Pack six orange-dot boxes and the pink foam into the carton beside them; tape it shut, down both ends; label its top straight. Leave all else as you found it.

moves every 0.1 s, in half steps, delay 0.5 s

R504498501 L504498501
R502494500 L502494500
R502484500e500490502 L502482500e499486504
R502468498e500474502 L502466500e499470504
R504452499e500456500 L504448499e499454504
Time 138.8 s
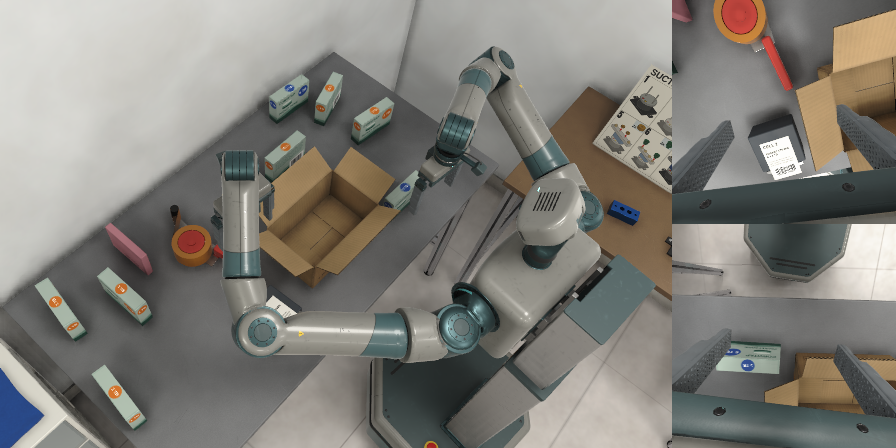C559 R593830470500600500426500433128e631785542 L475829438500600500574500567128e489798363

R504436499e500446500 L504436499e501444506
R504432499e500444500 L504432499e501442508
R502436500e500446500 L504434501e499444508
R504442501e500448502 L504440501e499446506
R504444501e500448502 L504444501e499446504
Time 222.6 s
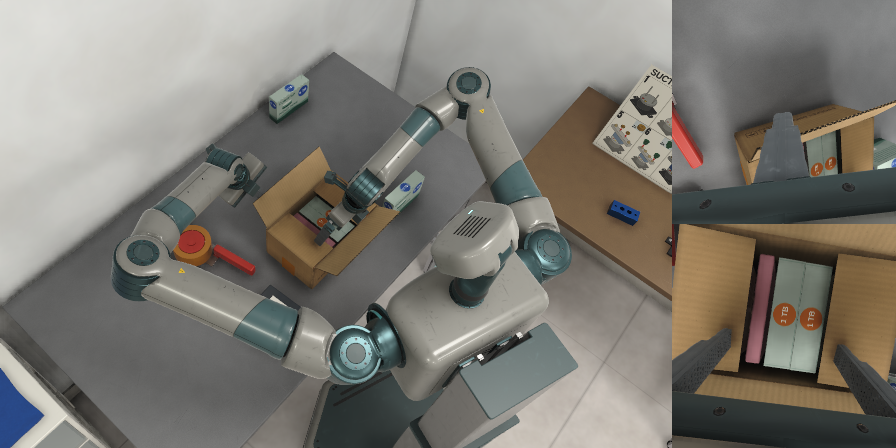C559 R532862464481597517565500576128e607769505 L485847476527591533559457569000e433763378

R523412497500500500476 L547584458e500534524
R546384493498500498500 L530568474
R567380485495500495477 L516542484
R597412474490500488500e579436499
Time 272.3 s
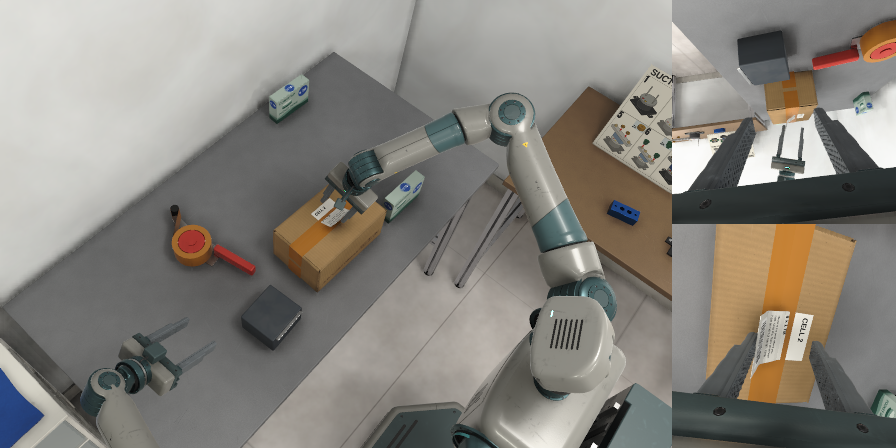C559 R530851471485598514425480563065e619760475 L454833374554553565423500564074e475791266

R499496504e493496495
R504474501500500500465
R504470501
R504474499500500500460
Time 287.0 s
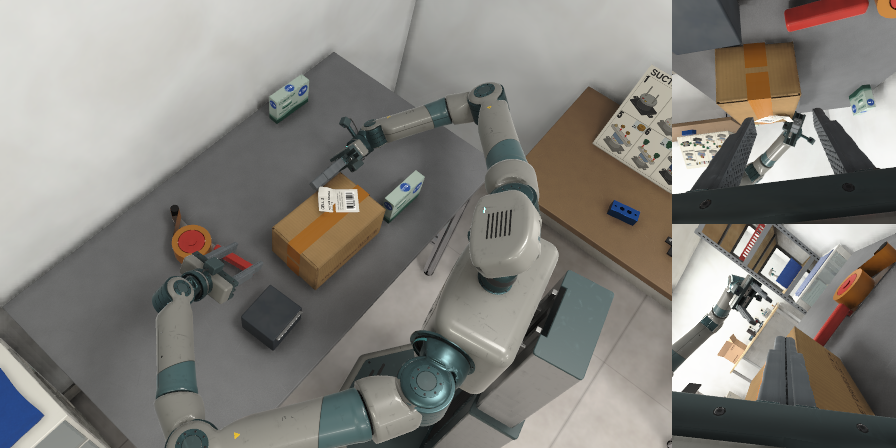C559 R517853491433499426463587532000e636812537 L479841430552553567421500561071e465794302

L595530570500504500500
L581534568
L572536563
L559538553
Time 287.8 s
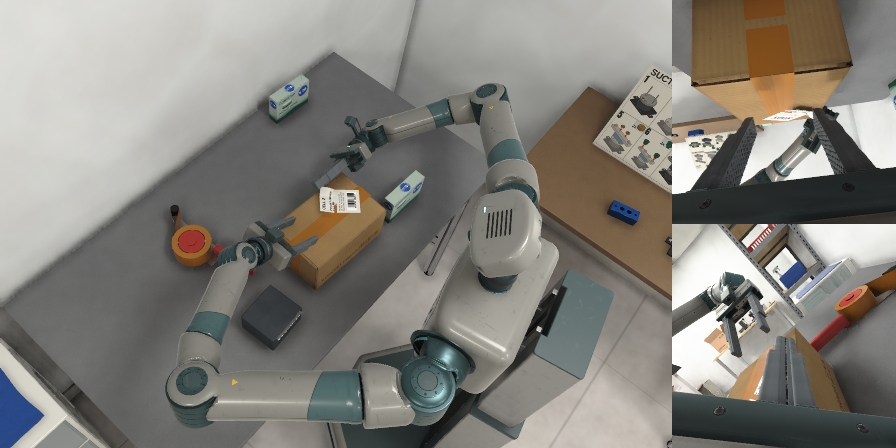C559 R518853491433499426452577542000e638812537 L514851456557553562426500567071e462795332

hold
hold
hold
R507498495
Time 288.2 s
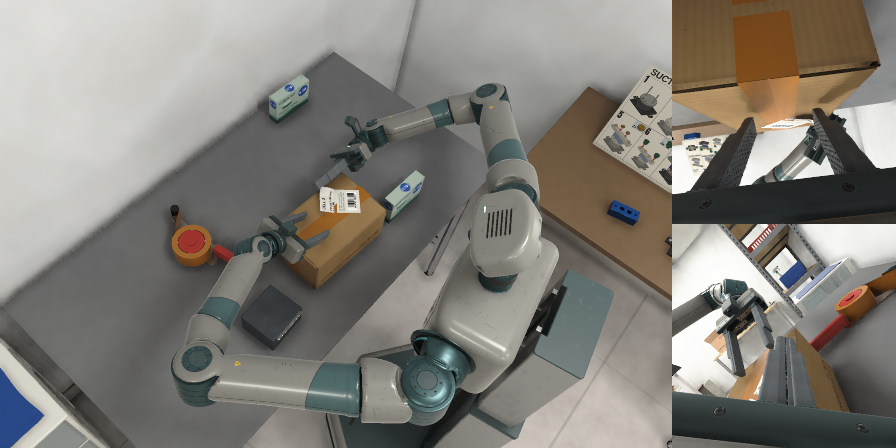C559 R518853491433499426452577542000e638812537 L520856462557553562426500567071e462797339

R507494495
R508490497
R508486499
R508484501
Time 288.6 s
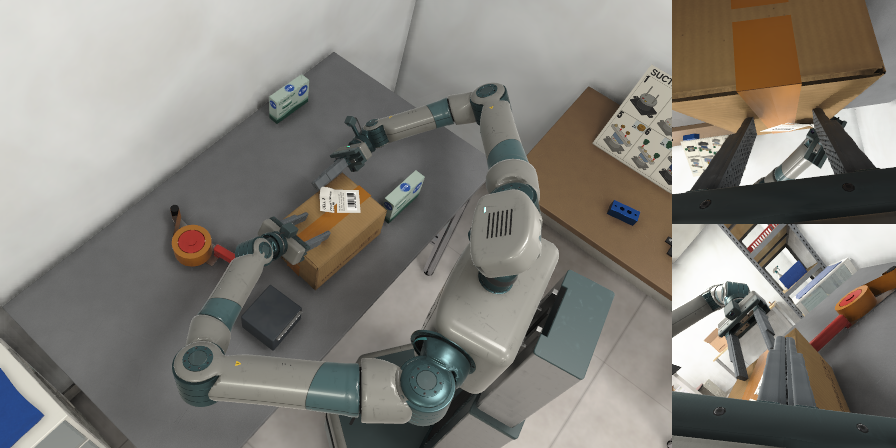C559 R518853491433499426452577542000e638812537 L520858462557553563426500567071e463799340

R508484501
R506482503
R503482505
R501484504
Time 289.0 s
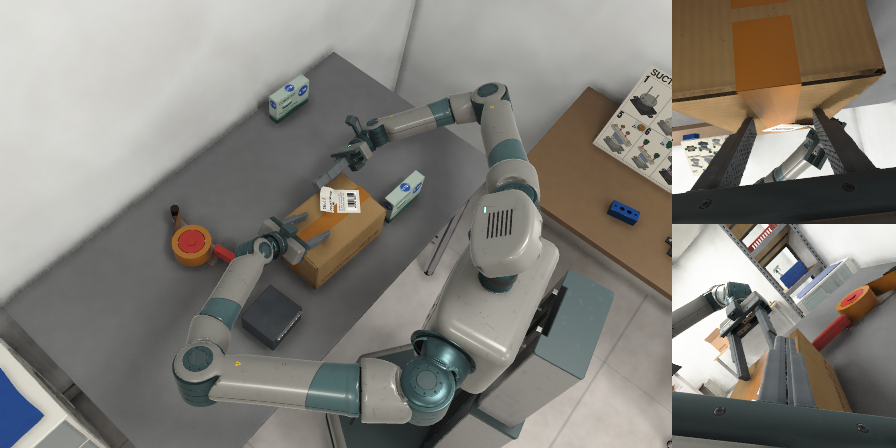C559 R519852490434499425452577542000e638812537 L520858462557553563426500567071e463799340

R502496500
hold
hold
hold
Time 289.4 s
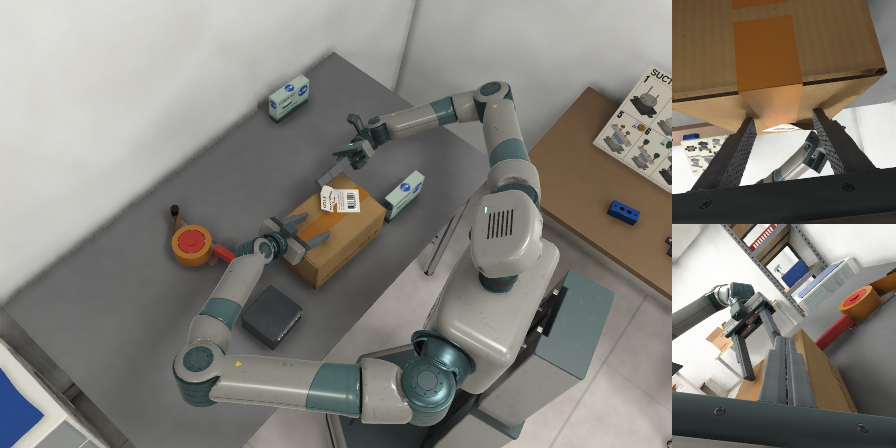C559 R520850490434499425452577542000e640810537 L520858462557553563426500567071e463799340

R501500496
hold
R501500496
hold
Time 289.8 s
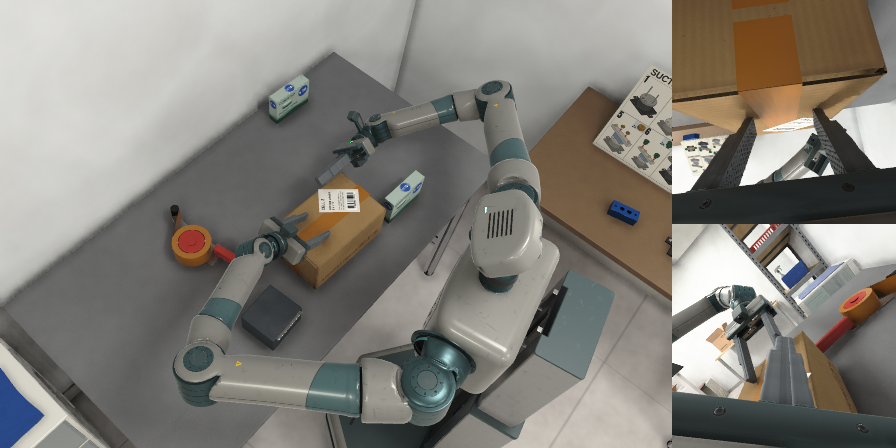C559 R520848491434499425452577542000e640810537 L520858462557553563426500567071e463799340

hold
R485508508493500491510
R473520518484500482517
R473534518477500474500
R482544510477500474520
R496544497479500477500
R507536491484500482500
R512524486
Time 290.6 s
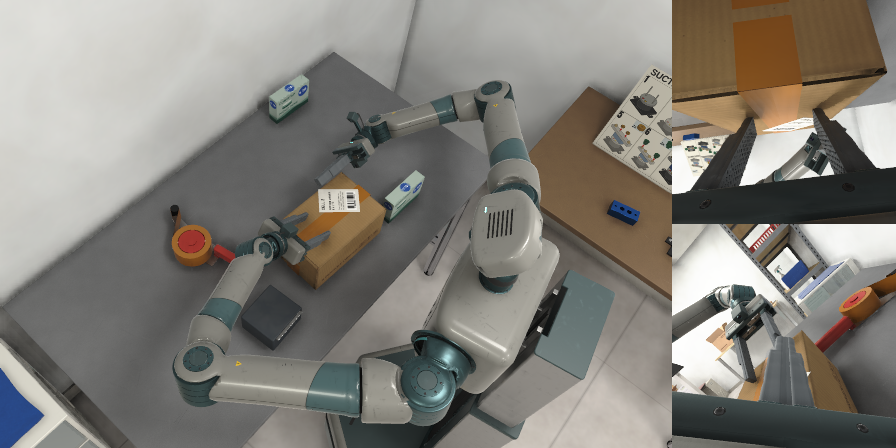C559 R519849491434499425453578541000e640810537 L520858462557553563426500567071e463799340

R512510486
R510498489
R505490493
R503486496
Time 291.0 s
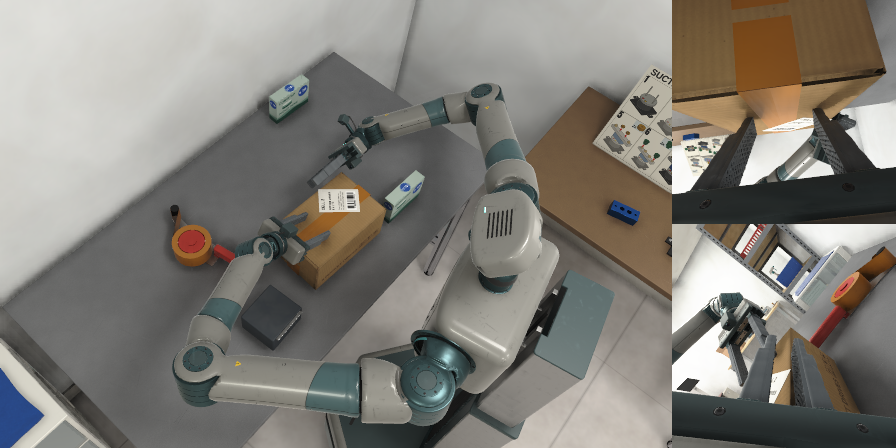C559 R516855494434499425464588531020e634813537 L520858462557553563426500567071e463799340

R503484494
R505482495
R505482493
R507482493e497488504
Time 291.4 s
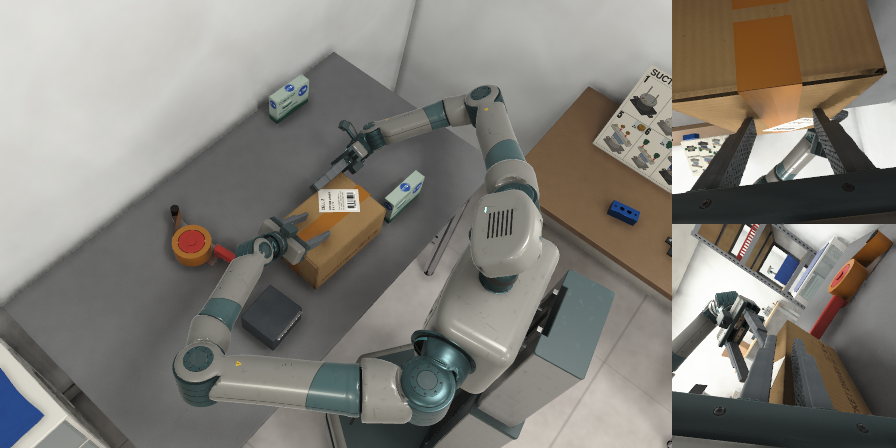C559 R518858492434500425468591527020e635814536 L520858462557553563426500567071e463799340

R507484493
R509484493
R509484493
hold
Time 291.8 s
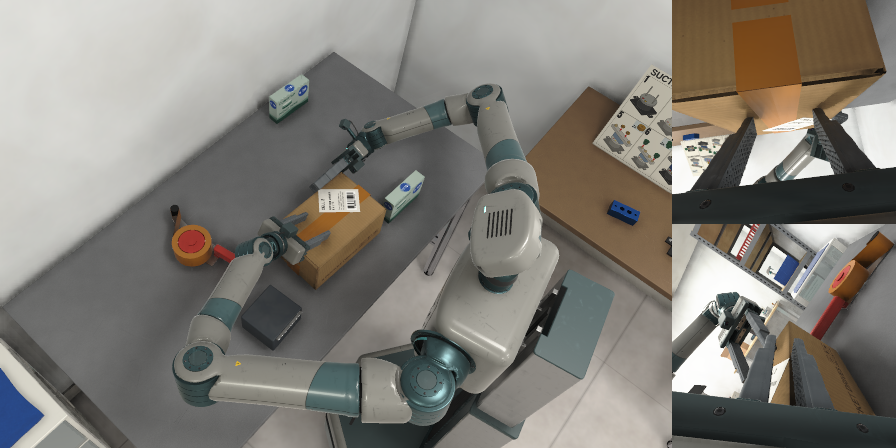C559 R518856492434500425469591528020e636813537 L520858462557553563426500567071e463799340

hold
hold
hold
R507494495504492499500
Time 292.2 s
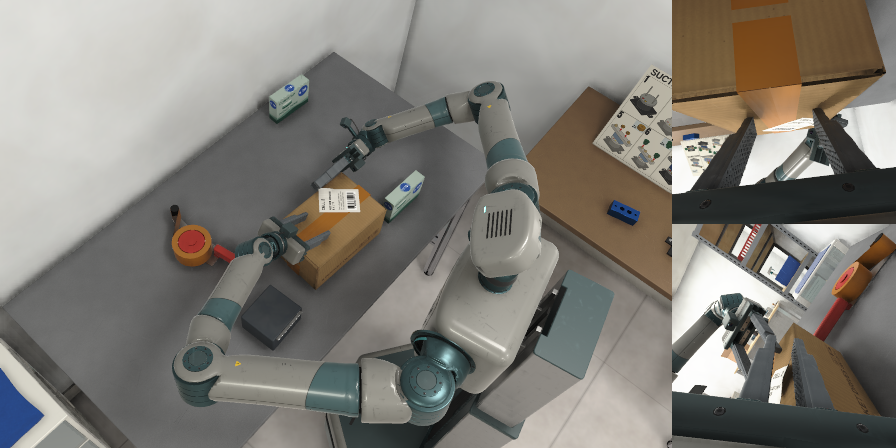C559 R518854491434500425468591528020e637811537 L520858462557553563426500567071e463799340

R509492493508484497500
R510490489512478498500
R510492489514474498500
R510494489512472498500
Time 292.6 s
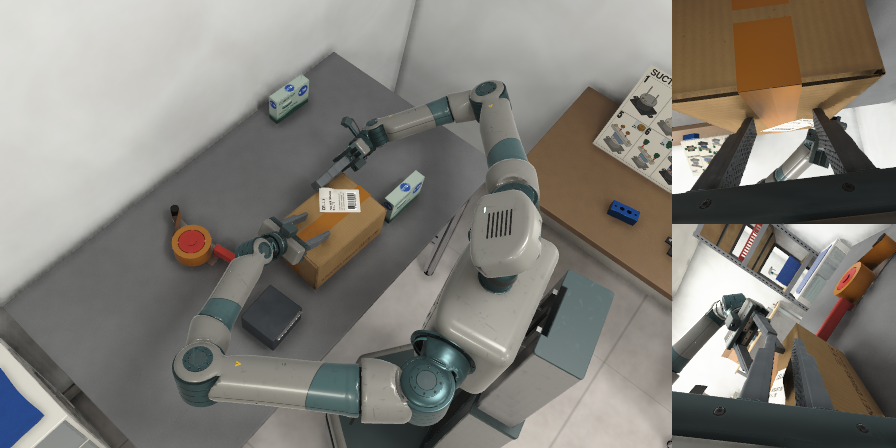C559 R519853491434500425468591528020e637810537 L520858462557553563426500567071e463799340

R512496490512472500500
R512496490510472499500
R514496490510472501500
R512496490510472501500
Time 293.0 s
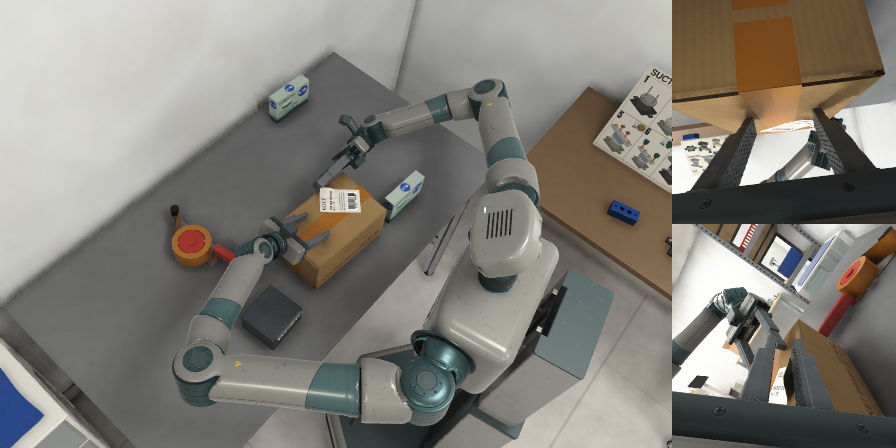C559 R519853490438503421467590529020e635809538 L520858462557553563426500567071e463799340

R510496489510474501500
R505498491508480501500
R503498494
hold
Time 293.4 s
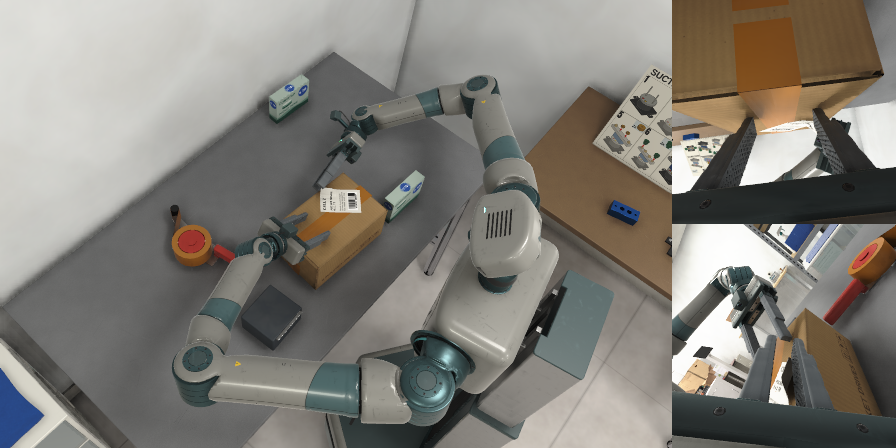C559 R521852489452509413463588529020e628806538 L520858462557553563426500567071e463799340

hold
hold
hold
hold
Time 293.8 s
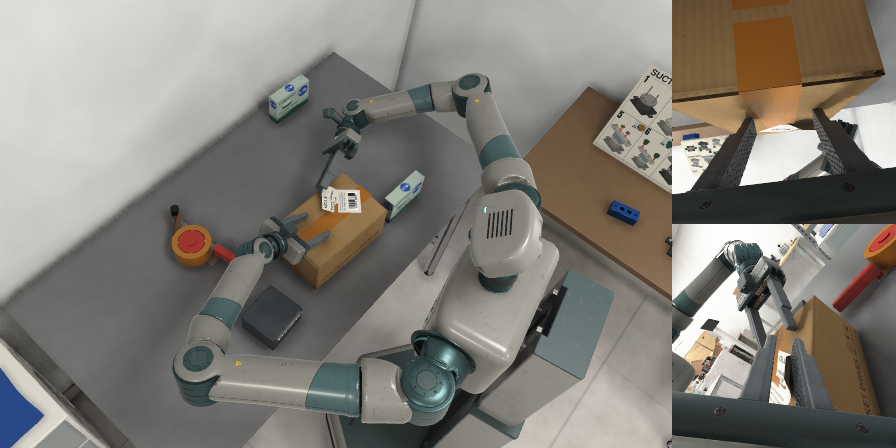C559 R522852488464513408458586528020e622806538 L520858462557553563426500567071e463799340

hold
hold
R500496498
hold
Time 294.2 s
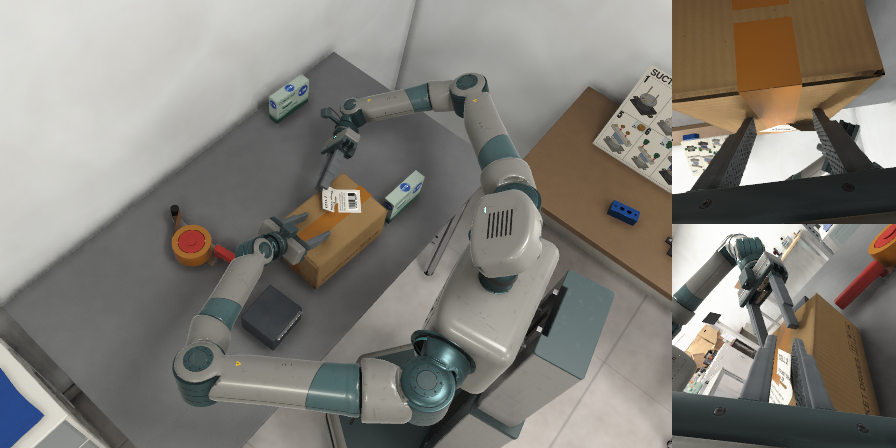C559 R522852488465513407458586528020e622806538 L520858462557553563426500567071e463799340

hold
R503498492497490504500
R508498487495480505500
R511500483495472509500
R513500482494470511500
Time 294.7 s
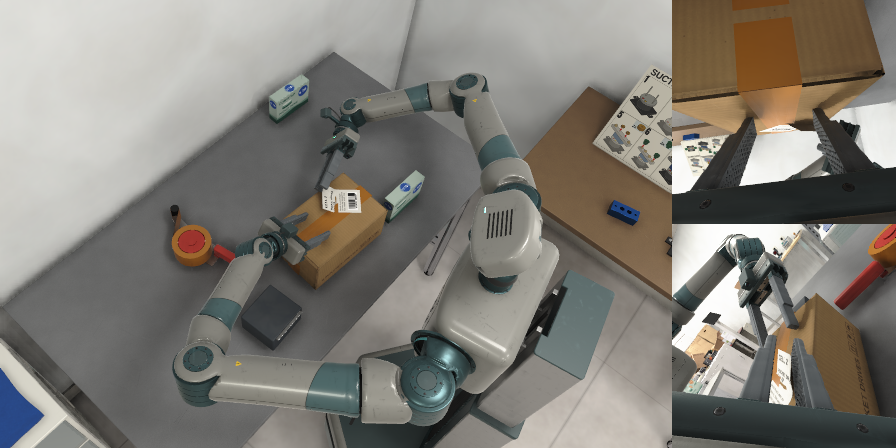C559 R522851488465513407458586528020e622806538 L520858462557553563426500567071e463799340

R515500482494468511500e431518486
R514500484492470513500e432518484
R514498486494472515500
R514498486493474519500
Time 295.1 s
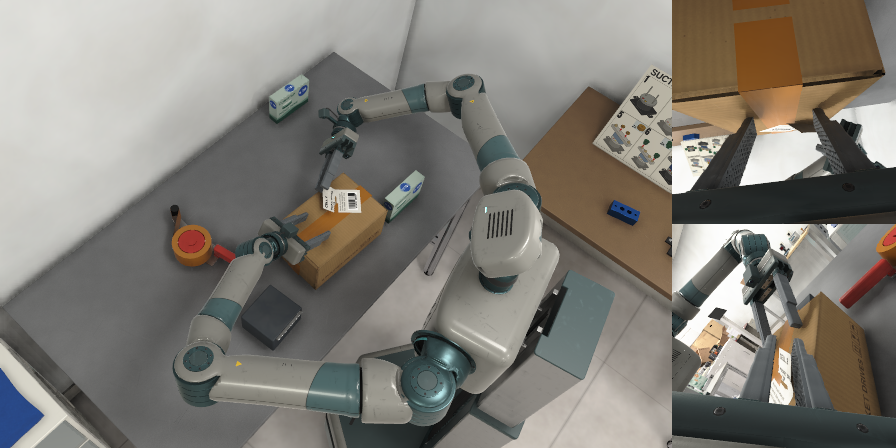C559 R523851487472511404453585523020e617807537 L520858462557553563426500567071e463799340

R514500488495478523500
R514500490494480527500
R513500492494482529500
R513500492494484529500
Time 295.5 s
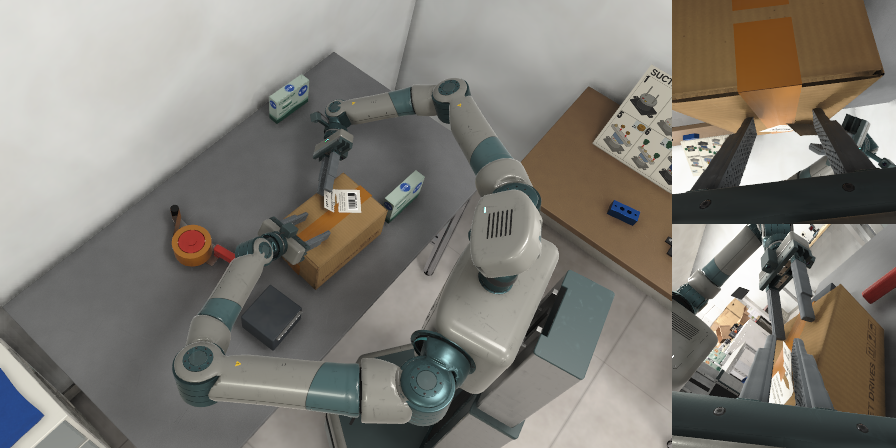C559 R525852485486506401446583513020e610809536 L520858462557553563426500567071e463799340

R511498494
R507498495498494512500
hold
hold
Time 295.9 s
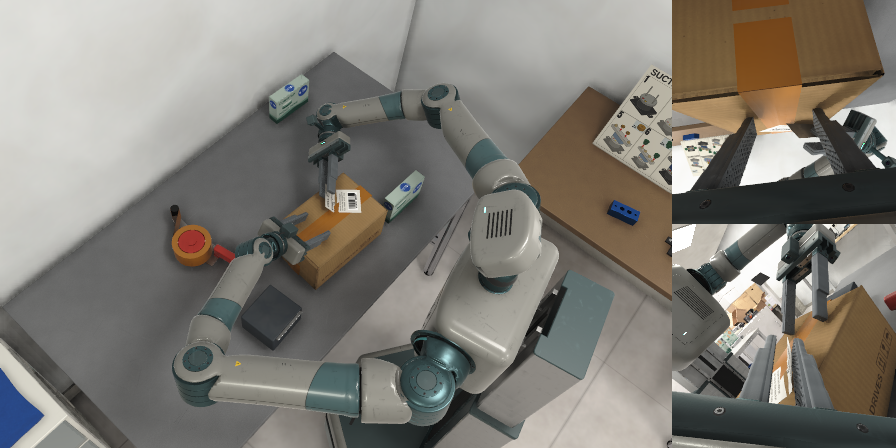C559 R527852483499501400433574502020e602813533 L520858462557553563426500567071e463799340

hold
R505500497500500514497 L506494503
R507504495498500526500 L513488508
R511506496498500538497 L525486520
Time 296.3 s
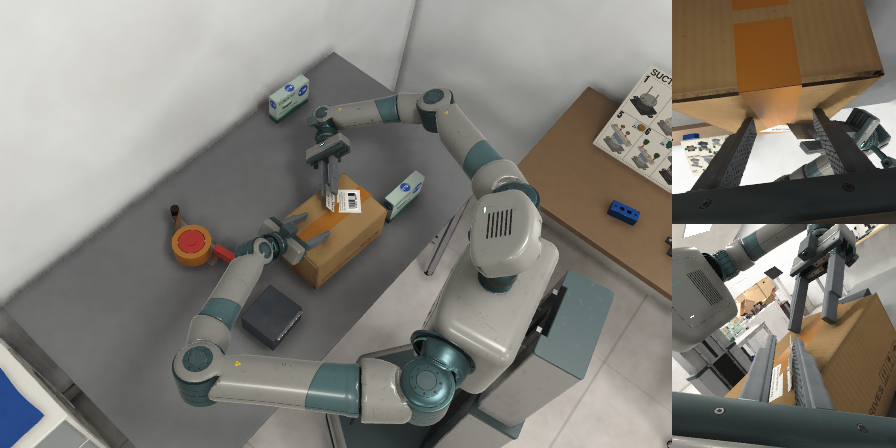C559 R528852483504500400426568497020e601815532 L520858462557553563426500567071e463799340

R511506496498500542483 L534488529
R505506497498500538500 L541496534
R501506496500500530500 L541500536e508490554
R497504495499500520500 L534506529e508498544
